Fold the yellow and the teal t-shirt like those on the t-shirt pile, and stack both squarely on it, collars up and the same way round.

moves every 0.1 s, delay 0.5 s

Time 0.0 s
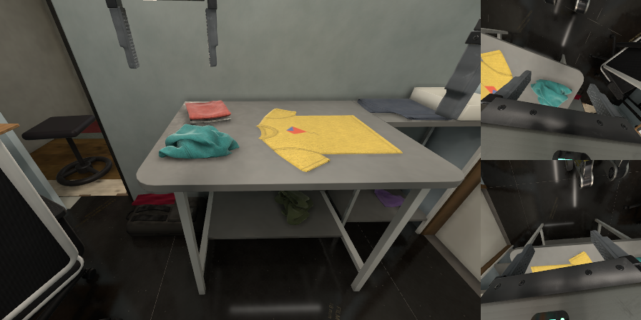C534 R576522307500600500401500483110e612488249 L474513335500600500401500483110e448482272 E491534

hold
B500500498
B501500491
B502500483
B503500474
L501500500 B504500466
R501500499 B505500458
B506500450
B507499443
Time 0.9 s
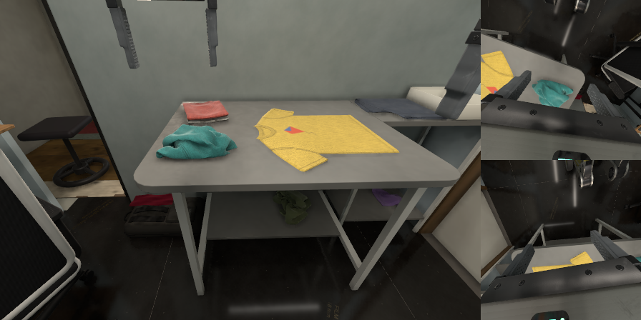C534 R576522307500600500401500483110e612488250 L474513335500600500401500483110e448482272 E491534

B508499438
L501500501 B508500433
B508500428
B509499424
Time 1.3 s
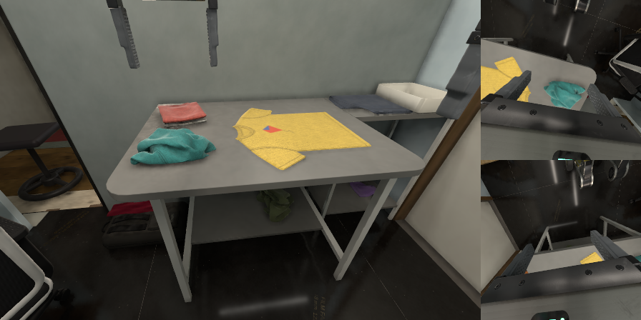C534 R576522307500600500401500483110e613488249 L475513335500600500401500483110e449483272 E491534

R501500500 B509499422
B509499420
L500500499 B510499419
B510500419
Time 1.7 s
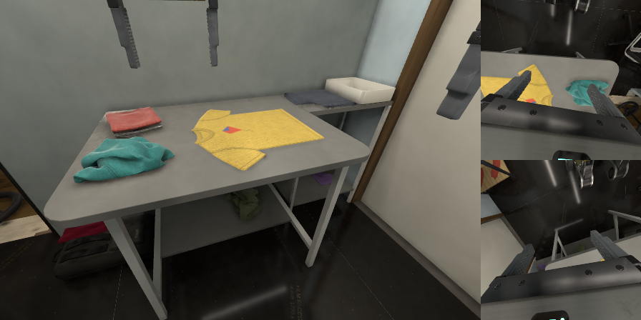C534 R576522307500600500401500483110e613488249 L475513335500600500401500483110e449483273 E491534

B509500420
B509499422
B509499425
B509499428
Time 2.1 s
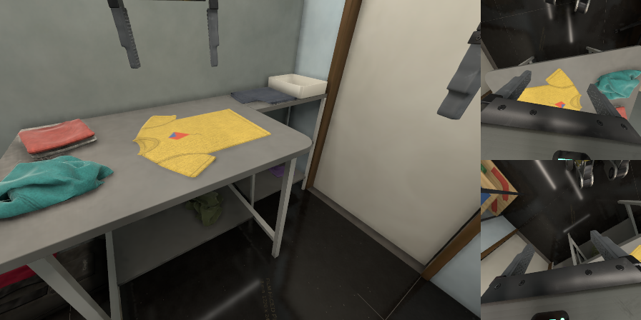C534 R576522307500600500401500483110e613488249 L475513335500600500401500483110e449483273 E491534

B508500433
B507500438
B506500444
B506499451
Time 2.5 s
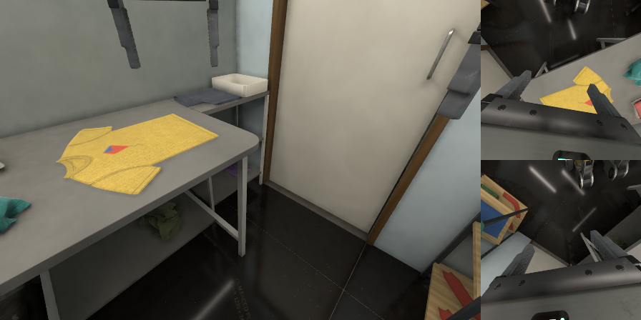C534 R576522307500600500401500483110e613488249 L475513335500600500401500483110e449483272 E491534

B505500459
R499500500 L499500500 B504500466
B503500474
B502500483
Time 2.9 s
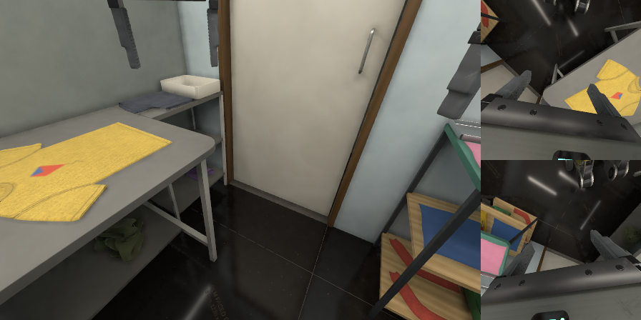C534 R576522307500600500401500483110e613488249 L475513335500600500401500483110e449483272 E491534

R499500501 L499500500 B501500491
R499500501 B505500498
B516500500
B530500500
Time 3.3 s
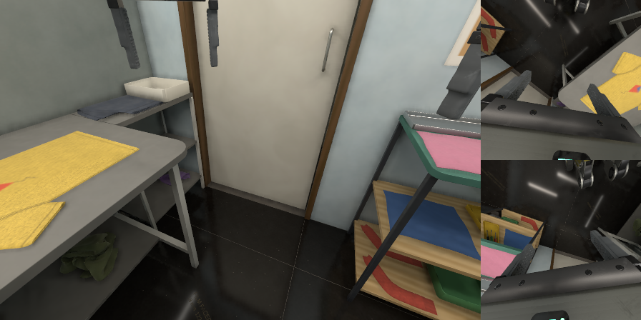C534 R576522307500600500401500483110e612488250 L475513335500600500401500483110e448483272 E491534

B543500499
B553500499
B558500499
B557500500
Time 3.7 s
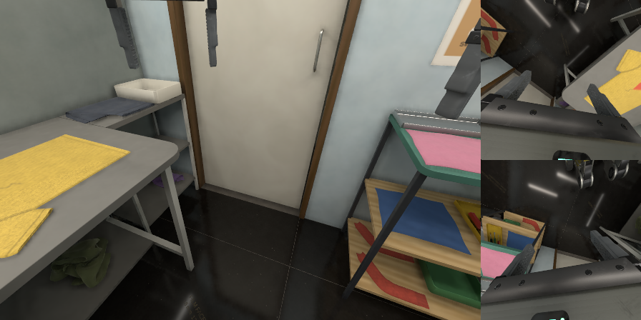C534 R576521307500600500401500483110e612488249 L474513335500600500401500483110e448482273 E491533

B551500500
B542500499
B530500499
B515500500
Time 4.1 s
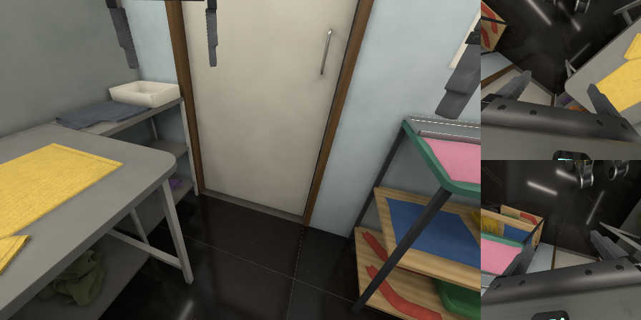C534 R576522307500600500401500483110e613488249 L474513335500600500401500483110e448482272 E491534

B504500503
B502500509
B505500519
B510500529
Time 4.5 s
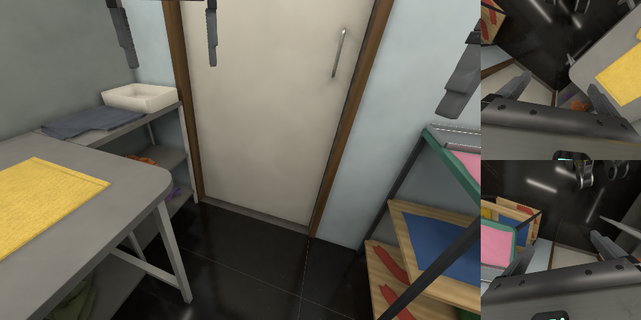C534 R576522307500600500401500483110e613488249 L474513335500600500401500483110e448482272 E491534

R499500501 B513500537
L499500500 B516501545
L499500500 B519501553
B522501560
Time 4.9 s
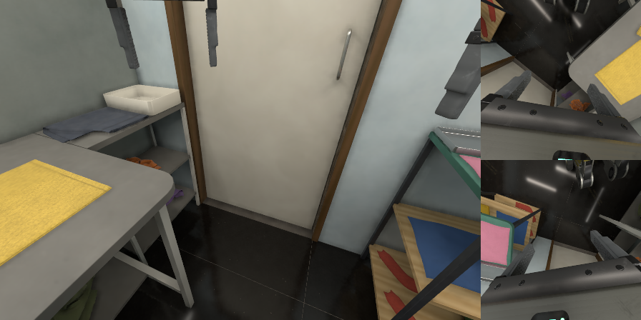C534 R576522307500600500401500483110e613488248 L474513335500600500401500483110e449483273 E491533

B523501566
L499500500 B524502571
R499500500 B526502575
B527502578
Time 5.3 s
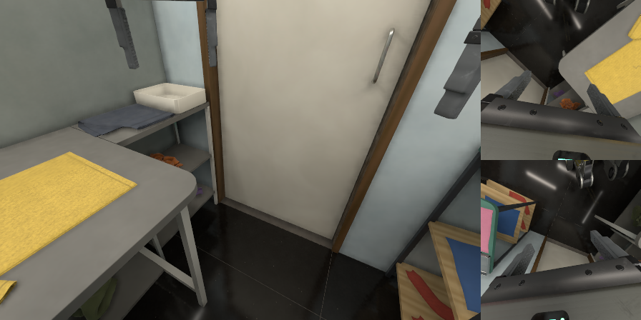C534 R575522307500600500401500483110e612488249 L474513335500600500401500483110e448482272 E491534

B527502579
B527502580
B527502580
B527502578
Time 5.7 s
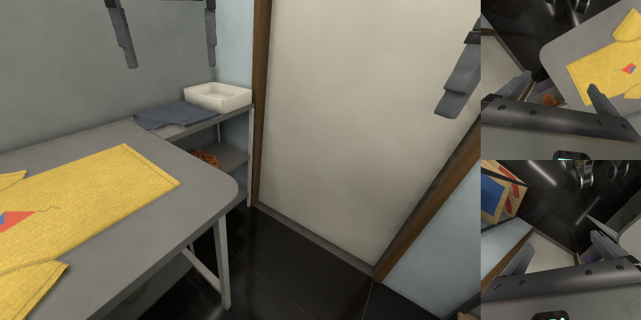C534 R575522307500600500401500483110e612488249 L474513335500600500401500483110e448482272 E491534

B526502575
B525501571
B523501567
B521501561
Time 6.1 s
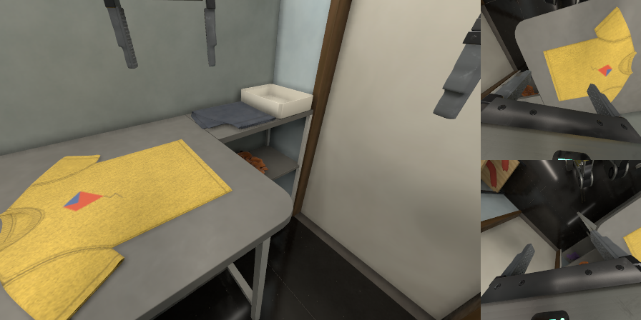C534 R575522307500600500401500483110e612488249 L474513335500600500401500483110e448482272 E491534

B518501554
B516501546
L501500500 B513501539
L501500500 B510500530
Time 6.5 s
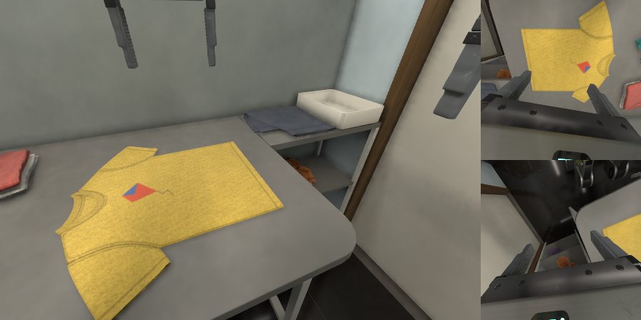C534 R575522307500600500401500483110e612488249 L474513335500600500401500483110e448482272 E491534

R501500499 B507500521
B504500511
R501500499 L501500500
hold
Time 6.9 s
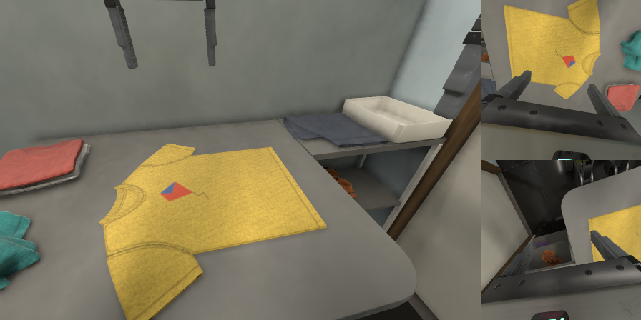C534 R575522307500600500401500483110e612488249 L474513335500600500401500483110e448482272 E491534

hold
hold
E501501
E508515
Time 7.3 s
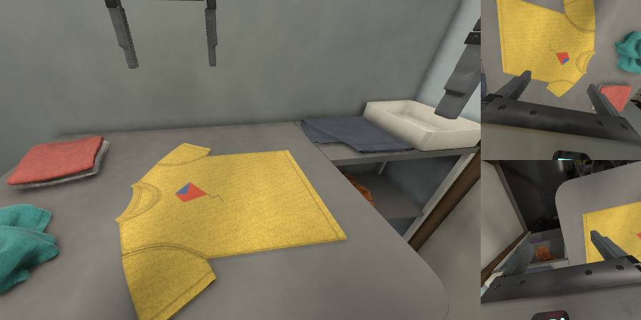C534 R576522307500600500401500483110e613488249 L474513335500600500401500483110e448482272 E491534

E521539
E533561
E536565
E526547
hold
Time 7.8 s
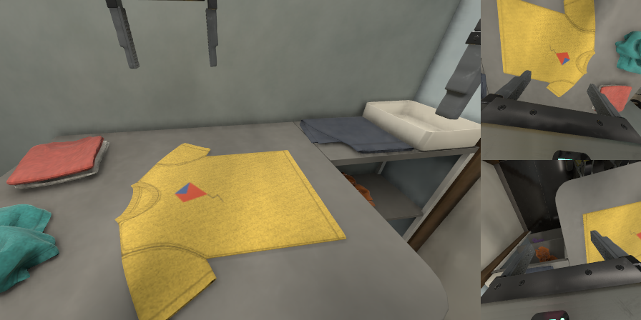C534 R576522307500600500401500483110e613488249 L474513335500600500401500483110e448483272 E491534

hold
hold
hold
hold
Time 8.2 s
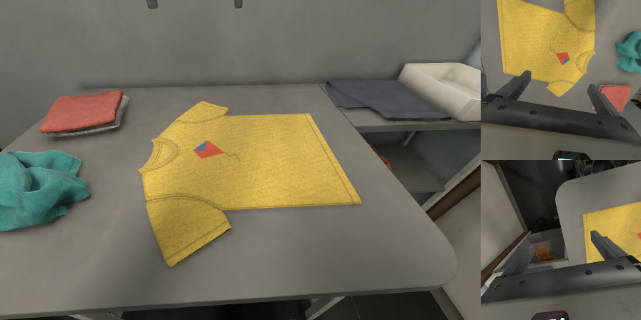C548 R585516299500600500400500496110e615483237 L489507340500600500400500496110e455477281 E498547

hold
hold
R500496500e500496500 L500496500e500496500
R500489500e500489500 L500489500e500489500
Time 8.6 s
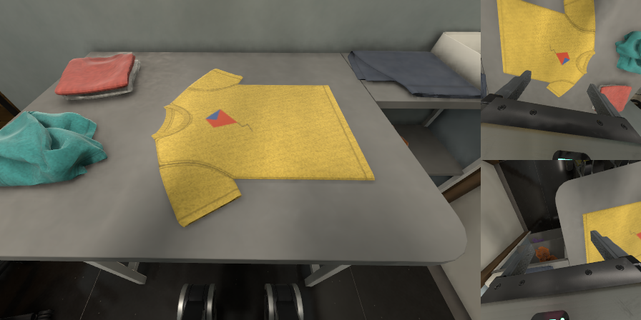C551 R588515297500600500400500499110e615481234 L492506341500600500400500499110e456476283 E500550

R500481500e500482500 L500481500e501483500
R500476500e499478500 L500476500e503481501
R500475500e498477500 L500475500e503481501
R500478500e499479500 L500478500e502481501
R500480500e500480500 L501480500e501481500
R500481500e501481500 L501481500e500480500
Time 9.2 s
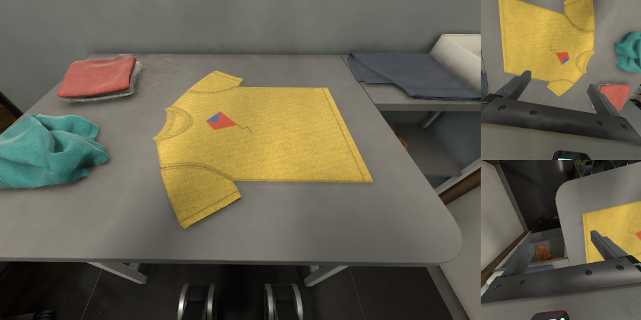C551 R588514297500600500400500499110e615481234 L492506341500600500400500499110e457476283 E500550

R500481500e501481500 L500482500e499479500
R500486500e502482500 L499485500e496478499
R500493500e502489500 L500492500e495484499
hold
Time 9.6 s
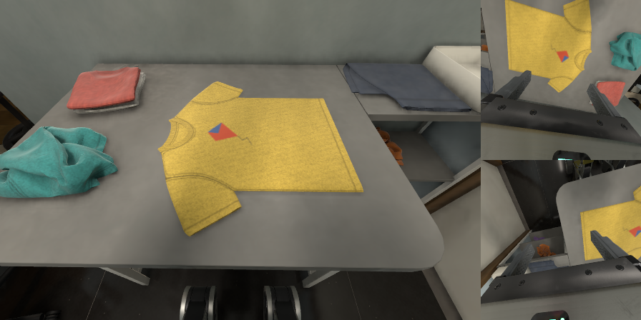C551 R588513297500600500400500499110e614481234 L492504341500600500400500499110e458477284 E500550

hold
hold
hold
hold
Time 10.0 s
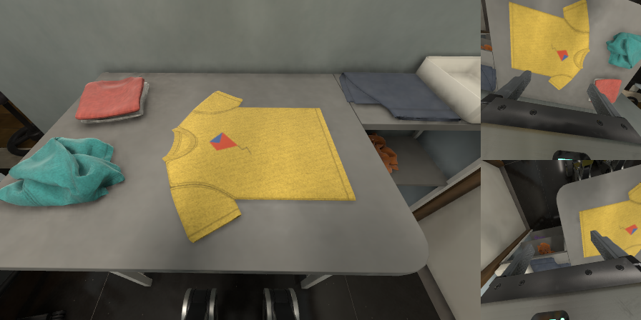C551 R588515297500600500400500499110e615482234 L492506341500600500400500499110e457476283 E500550

R501500500
R503500500501502501500
R508501500501505502500
R512502500502507504500 L500500500
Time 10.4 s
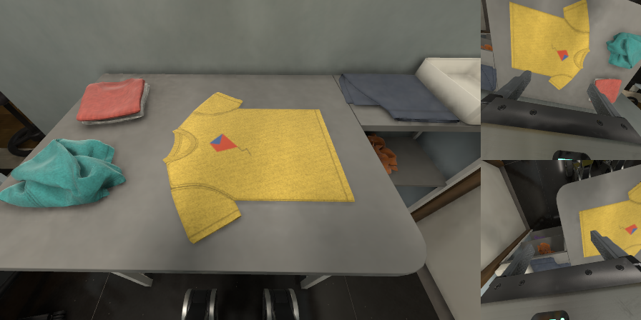C551 R588515297500600500400500499110e615482234 L492506341500600500400500499110e456476283 E500550

R516503500503509505500
R520505501503511506500e510515491
R522508501502513508500e511517490
R524511501502514509500e513523491
R525514502502515510500e515529493
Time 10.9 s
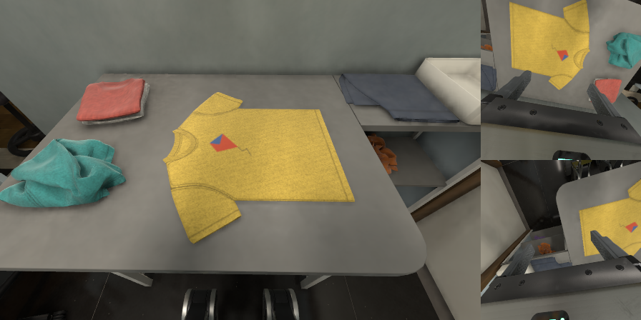C551 R590515297498600501400498504110e617484233 L492506341500600500400500499110e456476283 E500550

R524519504502516511500e515533495
R522523506500516512500
R519527509499516513500
R514532513498515513500e511540508
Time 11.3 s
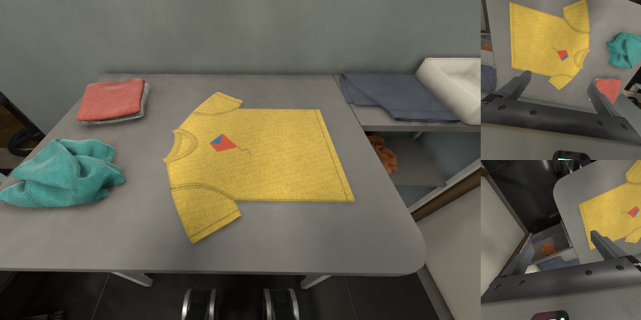C551 R598518297489599506402488518110e621490230 L492506341500600500400500499110e456476283 E500550

R507535518496513513500e509541515
R499536523495511513500e507540522
R490536527494510512500e503539528
R482534531493508510500e499535534 Le500499501
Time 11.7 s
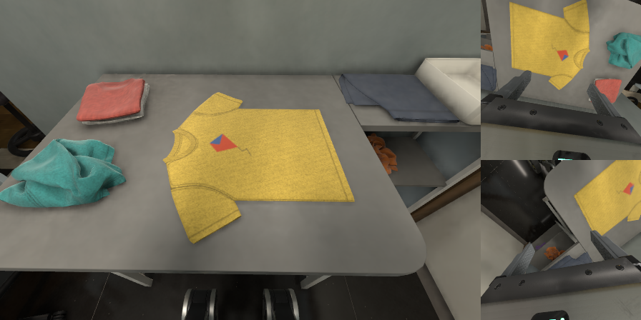C551 R608526299474596512413472540110e627504228 L492506341500600500400500499110e456476283 E500550

R474531534491506507500e495529540
R466526537491504505500e491520544
R460523537490504502500e487514545
R458518535489505499500e484508544
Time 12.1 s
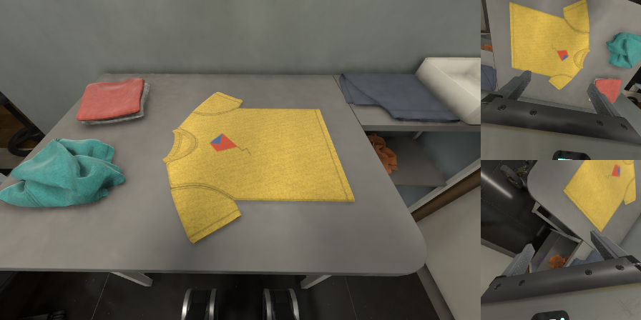C551 R611540307458590514431458559110e631521234 L492506341500600500400500499110e456476283 E500550

R457513531489506497500e482501542
R459510527489508495500e482494537
R462508524490510493500e481490535
R466506521491511491500e482486529
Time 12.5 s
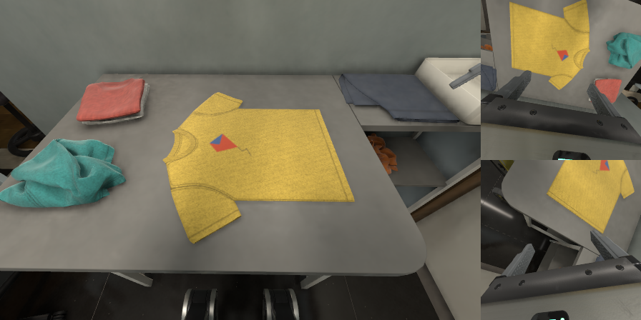C551 R600554322448585507442459570110e629535251 L492506341500600500400500499110e456476283 E500550

R471505518491512489500e481483527
R476503516493513488500e481480524 Le501499500
R480501515495513488500e481479521
R484499514497513488500e483479516
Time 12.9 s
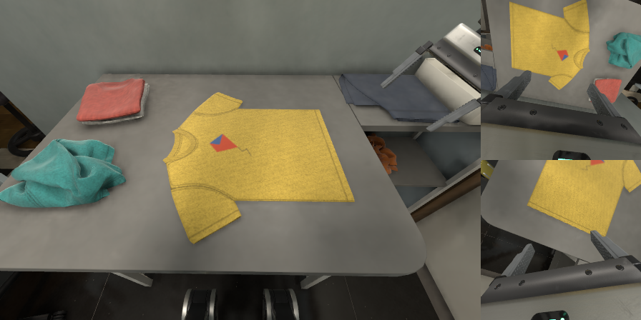C551 R580561337453588496449477583110e618534274 L492506341500600500400500499110e456476283 E500550

R488498513498513488500e483478514
R492497512499513488500e484479511
R495496511501512489500e486481509
R497495510502511490500e488482506
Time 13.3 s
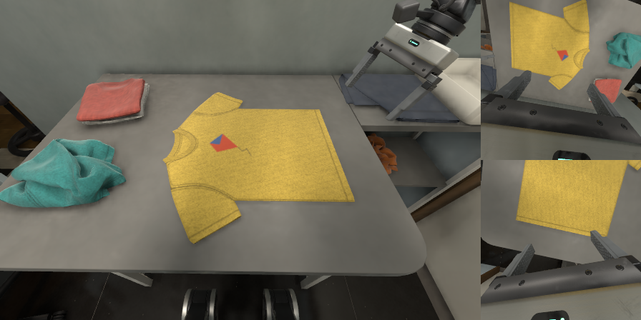C551 R567563345468594492463495593110e610526285 L492506341500600500400500499110e457476283 E500550

R499494508502509491500e489484505
R500495507502508493500e490488505
R501496506502507494500e492489503
R501496504501505496500e494492502
